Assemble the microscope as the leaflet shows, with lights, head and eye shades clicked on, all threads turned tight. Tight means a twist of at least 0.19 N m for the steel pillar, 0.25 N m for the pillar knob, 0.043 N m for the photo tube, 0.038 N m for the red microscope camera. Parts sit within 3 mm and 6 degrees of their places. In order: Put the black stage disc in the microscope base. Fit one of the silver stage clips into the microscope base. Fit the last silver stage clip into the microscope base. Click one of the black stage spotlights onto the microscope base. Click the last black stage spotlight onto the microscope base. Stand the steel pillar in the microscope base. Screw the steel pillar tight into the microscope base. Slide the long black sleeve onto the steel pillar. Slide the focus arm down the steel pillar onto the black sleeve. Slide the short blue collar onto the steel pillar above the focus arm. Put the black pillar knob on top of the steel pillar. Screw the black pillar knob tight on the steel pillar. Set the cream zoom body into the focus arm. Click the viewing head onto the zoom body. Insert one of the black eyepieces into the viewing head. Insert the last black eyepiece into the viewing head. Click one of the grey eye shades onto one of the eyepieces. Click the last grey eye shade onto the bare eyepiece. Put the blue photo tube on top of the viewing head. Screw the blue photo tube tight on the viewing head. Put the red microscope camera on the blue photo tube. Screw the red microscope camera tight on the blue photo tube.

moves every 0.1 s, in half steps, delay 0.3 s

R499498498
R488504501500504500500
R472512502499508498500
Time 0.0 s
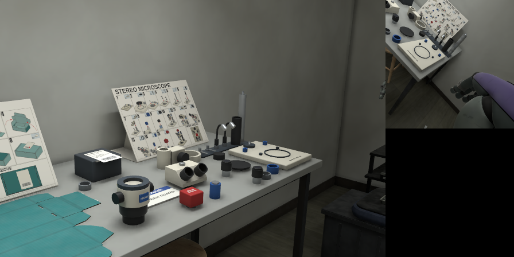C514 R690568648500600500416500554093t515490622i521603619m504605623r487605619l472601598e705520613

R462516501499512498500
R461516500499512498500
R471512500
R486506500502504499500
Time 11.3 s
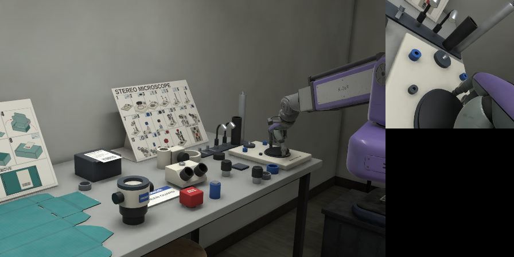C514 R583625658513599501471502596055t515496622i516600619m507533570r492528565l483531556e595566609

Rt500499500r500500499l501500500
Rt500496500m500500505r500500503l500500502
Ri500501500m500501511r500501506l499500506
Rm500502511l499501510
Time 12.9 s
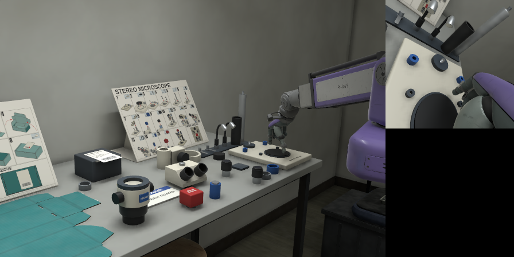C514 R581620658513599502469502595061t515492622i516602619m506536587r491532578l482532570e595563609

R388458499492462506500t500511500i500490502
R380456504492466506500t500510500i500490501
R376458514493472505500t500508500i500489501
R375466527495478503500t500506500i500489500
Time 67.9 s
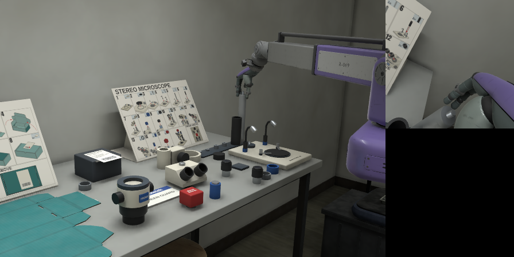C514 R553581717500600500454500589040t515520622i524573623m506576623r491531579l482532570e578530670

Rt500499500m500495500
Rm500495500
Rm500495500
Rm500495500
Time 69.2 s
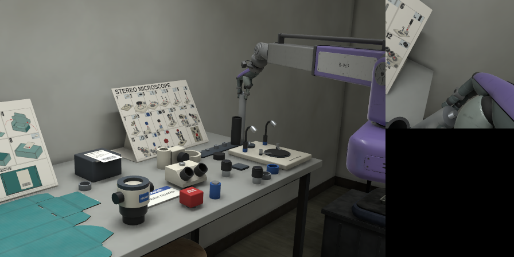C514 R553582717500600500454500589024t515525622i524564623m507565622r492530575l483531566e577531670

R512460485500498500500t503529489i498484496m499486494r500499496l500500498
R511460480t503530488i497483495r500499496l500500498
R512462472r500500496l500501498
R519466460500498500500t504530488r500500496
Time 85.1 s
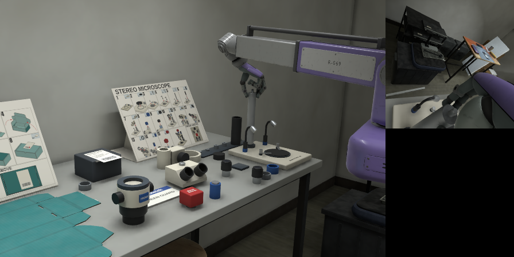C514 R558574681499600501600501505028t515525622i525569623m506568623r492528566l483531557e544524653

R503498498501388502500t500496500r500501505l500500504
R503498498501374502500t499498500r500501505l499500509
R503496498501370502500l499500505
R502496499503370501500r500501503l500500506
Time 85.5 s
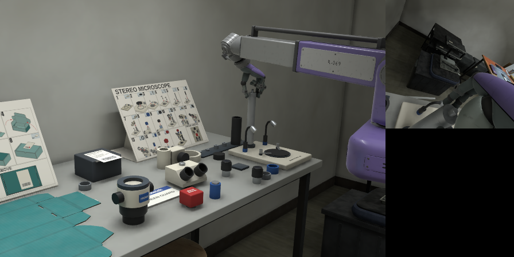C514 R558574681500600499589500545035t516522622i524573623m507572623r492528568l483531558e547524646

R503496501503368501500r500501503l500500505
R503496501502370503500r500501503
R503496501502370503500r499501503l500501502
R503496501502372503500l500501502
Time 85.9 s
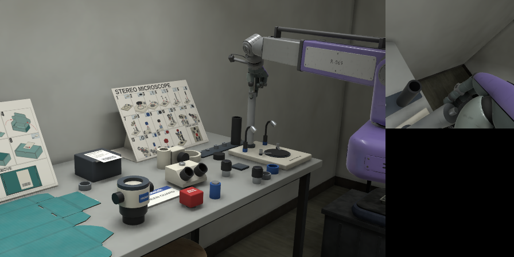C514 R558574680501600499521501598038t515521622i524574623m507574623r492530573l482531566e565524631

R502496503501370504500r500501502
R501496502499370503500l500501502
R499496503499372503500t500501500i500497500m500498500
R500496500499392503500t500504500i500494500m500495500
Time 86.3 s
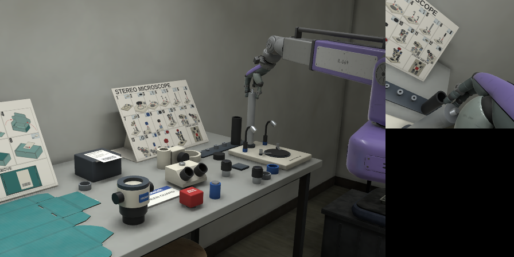C514 R559574680502600499437502578038t515521622i524574623m506574623r491531577l482531569e584524635

R501496502498426504500i500494500
R502498499498482504500t500504500i500494500m500495500l501500500
R502498499498534501500t500503500i500494500m500495500
R502498496500582500500t500503500i500499500m500495500
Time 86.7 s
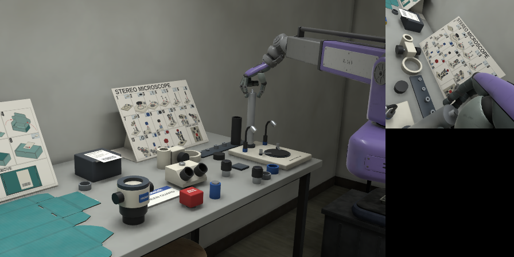C514 R559574681501600501401501510032t515523622i524570623m506570623r492531578l481532571e592524655

R502500499500612500500t500501500i499496499m500498499
R503500498500626500500t501508498i499493499m499495498r500499497l501500499
R503498498502630499500t502514496i498490498m499492497r500499496l501499496
R503498498502630499500t502515495i498488497m499490496r500499496l502499496
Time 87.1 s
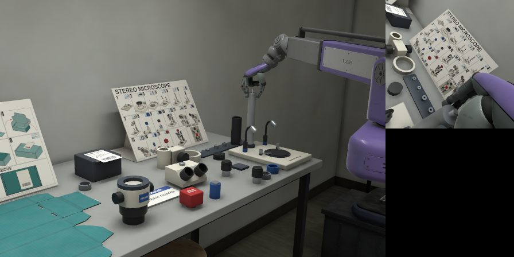C514 R558574681500600499408501538027t514525622i524568624m507568624r492531578l482532570e592524652

R501498497503630498500t502514496r500499496l502499496
R502498499503630498500r500499496l502500496
R503496498503630498500m500491497r500499496l501499496
R503496498501630497500r500499496l501499496
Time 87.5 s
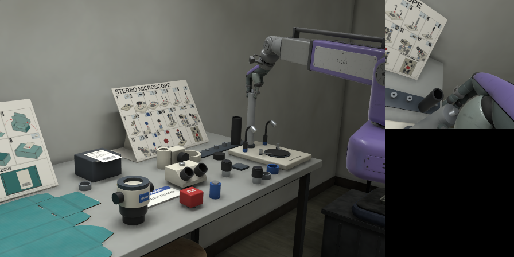C514 R559574681499600498472502596024t515528621i524567623m506567623r492530575l483531566e582524634

R502496496501630497500r500499496l500500497
R501496497501630497500r500499496l500500498
R501496497501626497500t500511497i498491498m500494498
R501496497499604498500t500504499i499497499m500498499r500500501l500500501
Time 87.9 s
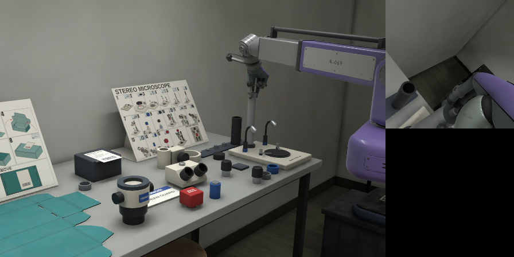C514 R559574681498600499556502583024t516527622i525567623m506567622r492529570l484530561e562524633

R501496497499576498500t500500499i500501500m500501500r500501502
R502496496499544498500t500499500
R502498499499514498500i500501500m500501500
R502498499497480499500t501500500i500501500m500501500
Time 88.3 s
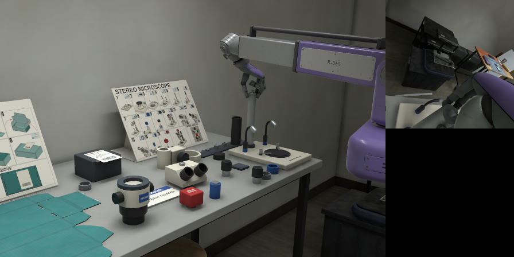C514 R558574681499600501598501518026t516526622i524567623m506567623r492528569l483530560e546524648

R502498499498448501500t500498500i500503500m500503500
R502498499500412500500t500495500i500506500m500505500r500500502l500500503
R502498499500386500500t499496500m500505500r499501503l500500504
R503498498500374500500t499498500i499502500r499502505l499501507
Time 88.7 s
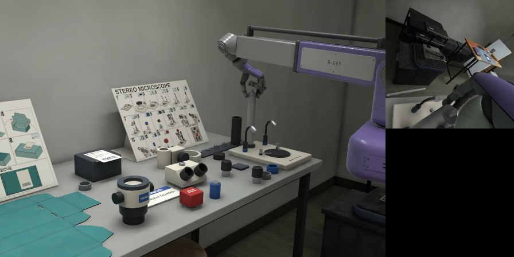C514 R558574681500600500599500515029t516524622i525569623m506569623r492529570l483530561e544524652

R503498498501370502500r499501503
R502498499502368503500r500501503l500502504
R503496501502370503500r500500502l500502504
R503496501502370503500l500501502
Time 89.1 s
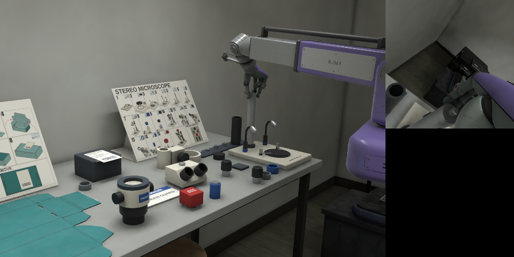C514 R559574681500600498561501579038t515520622i524574623m506574623r492531575l483530566e554524637

R503496501502372503500l500501502
R503496501502370503500
R502494503502370503500
R501496502501368504500l500500501
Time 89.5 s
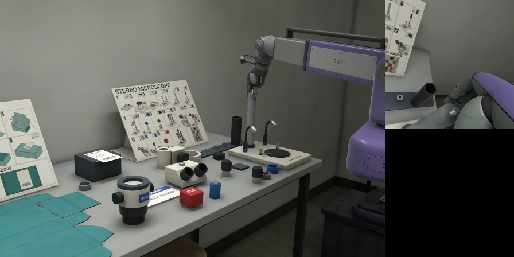C514 R558574680501600498477502597038t515520622i524574623m506574623r491531578l482532569e575525631

R499496503499372506500t500501500i500497500m500499500
R501496502499394506500t500505500i500493500m500496500
R501496502499422503500m500496500
R502496499499456503500t500504500i500493500m500496500
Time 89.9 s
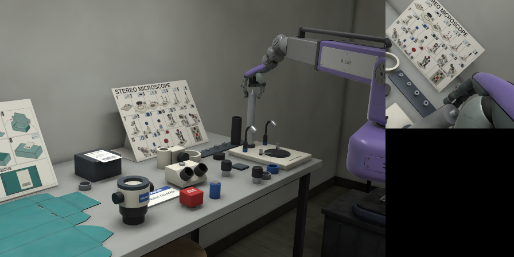C514 R559574681502600500410502543038t515520622i524574623m506574623r491531578l482532570e590524645

R500498500498482501500t500504500i500498499m500496500
R502498499t500504500m500496500
Rt500499500m500495500
Rt500504499i499492499m500499499
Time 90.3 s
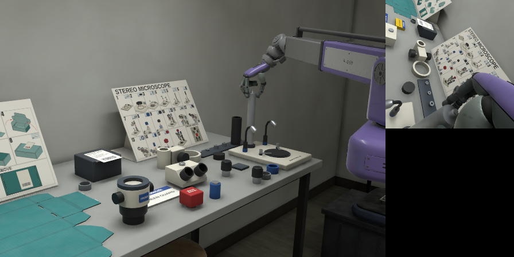C514 R558574681500600500400500498028t515525622i524568624m506569623r491531578l482532570e592524660

Rt501510497i499489498m500496498r500499497l501500498
R502498499500504500500t501517495i499487498m500493497r500499496l502499496
R502498499500524500500r500499496
R503498498500552500500r500499496l502499496
R503498498500586500500t502516495r500499496l501499496
R503498498502612499500t504516495r500499496l501499496
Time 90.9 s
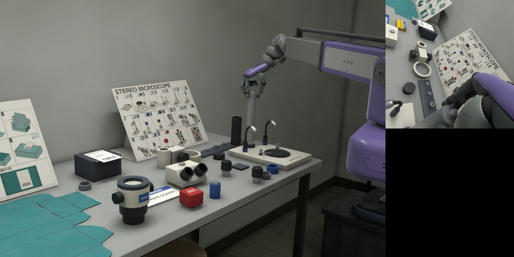C514 R558574681500600500400500498025t515526622i524566623m506567622r492530576l482532568e592524661

R503498498502626499500m500493498r500499496l501499496
R503498498502628499500t505516495r500499496l501500497
R502498496502630499500r500499496
R502498496503630498500r500499496l500501498
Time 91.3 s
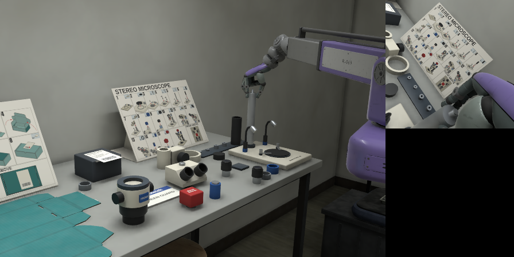C514 R558574681500600499413501549024t513527621i525565623m506567622r492529572l483530563e591524647

R502498496503630498500
R502498496503630498500
R501498497501630497500t504516495i497488497r500500497l500500499
R501498497501630497500
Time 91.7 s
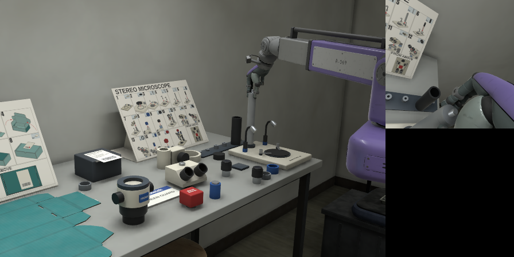C514 R559574681499600498483502598024t514527621i525566623m506567622r492528568l484530559e577524632

R501498497499630498500
R501498497499626498500t502512496i498491498m500496498
R499498498498606497500t500504499i499497500m500499500r500501500
R499498498498578497500t499500500i500501500m500501500r500500501
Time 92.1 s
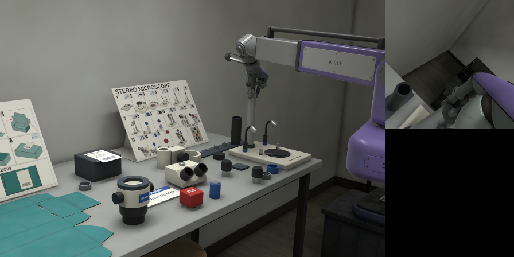C514 R559574681498600500565501576024t516527622i525566623m506566622r492528565l483531557e557525635

R501498497499546498500
R502498499497516499500t501499500m500501500
R502498499497480499500t501499500i500501500
R502498499499448498500t501497500i500504500m500503500
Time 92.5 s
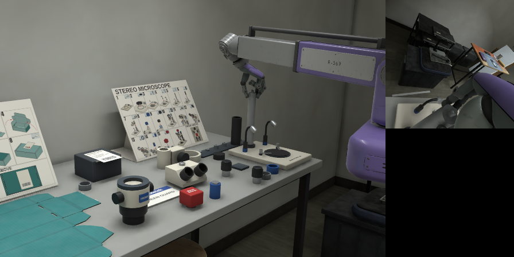C514 R558574681499600501599500513026t515526622i525567624m506568623r492528566l483531557e545525651

R502498496500414500500t501494500i500508499m500505500r500500503l500500503
R503498498501388502500t500496500i499507499m500505500r499501506l499501508
R503498498501374502500t500499500i499503499l499500506
R503496498501370502500t499501500i499500500r499503506l499501509
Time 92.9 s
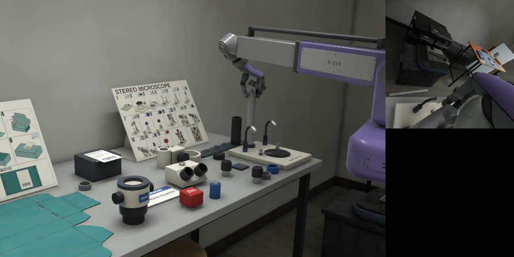C514 R558574681500600500598500521030t515524622i525569624m506569623r492528566l483531557e545525649

R502496499501370502500r500502505l500501506
R503496501503368501500i500499500r500502504l500502506
R503498501504370502500r500501502l500501502
R503496501502368503500l500501502
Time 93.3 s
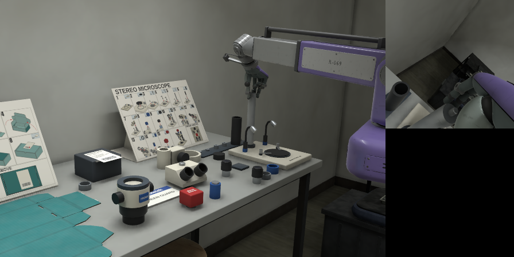C514 R558574680500600498553501585039t515521622i524575623m506574623r491529573l482531565e559525634

R503496501501370504500
R501496502501370504500
R501496502501370504500
R499496503501374504500t500502500i500499500m500499500
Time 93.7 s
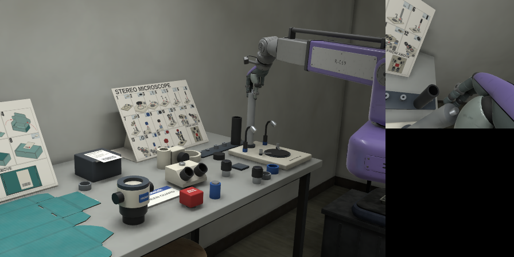C514 R559575680502600499466502594038t515521622i524574623m506574623r491531578l482532569e580525633

R501496502499394503500t500505500i500496500m500495500
R501498502499426503500i500496500
R502498499497480502500t500504500i500495500m500495500
R502498499498534501500t500504500i500495500m500495500
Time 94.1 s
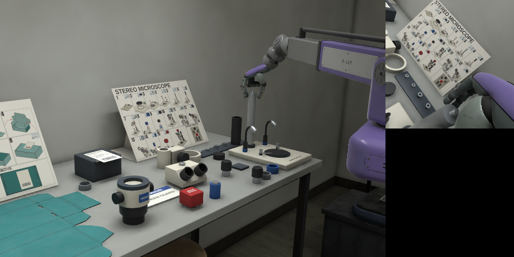C514 R558574681501600500406501533037t515521622i524574623m506574623r491531578l482532570e592525650

R501498497498582501500t500499500i500495500m500495500
R501498497500612500500t501503499i499499500m500498499
R502498496500628500500t502510497i499497499m500496498r500499497l501499498
R503498498502630499500t503517495i499494498m499493497r500499496l502499496
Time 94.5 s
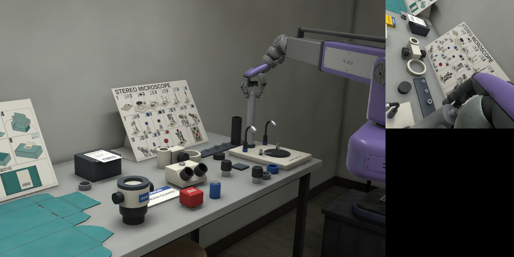C514 R559574681500600500401500514027t515526622i524569623m506569623r491531578l482532570e593525656

R501498497502630499500i499492498m499491497r500499496
R501496497503628498500i498490498m499490497r500499496l502499496
R502496499503630498500t501514496r500499496l501499496
R502496499503630498500r500499496l501499496
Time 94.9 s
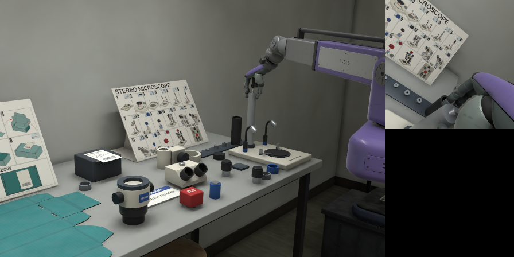C514 R559575681500600498442502581025t515528621i524569623m506569623r491531576l482532568e586525637

R502496499502630496500m500491497r500499496l501500496
R502496499501630497500r500499496l501500497
R502496499501630497500r500499496l500500497
R502496499501628497500t500512497i499493499m500494498l500500499
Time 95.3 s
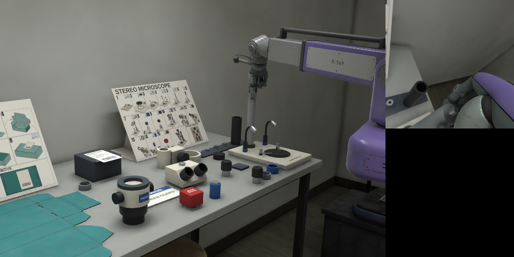C514 R559575681499600499526501597025t516528622i524568623m506567623r492530572l483530562e567525631

R501496497498606497500t500504499i500498500m500498500r500500501l500500501
R502496499499578498500t500500499i500501500m500501500
R503496498499544498500t500500499
R502498499499516498500t501500500i500501500m500501500
